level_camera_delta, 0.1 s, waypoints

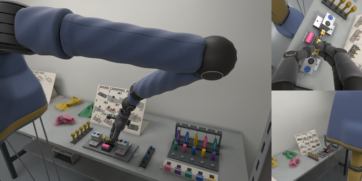R -145 642 863, -38 90 22, 6 -22 97, 5, tips 0 -16 176, 15 8 176, -15 15 178. Base. Camera 1543, -1 38 92, 100 3 0

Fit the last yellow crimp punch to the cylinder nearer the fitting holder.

R500509499501503500495t500504499i500500500m500495498 B500500499
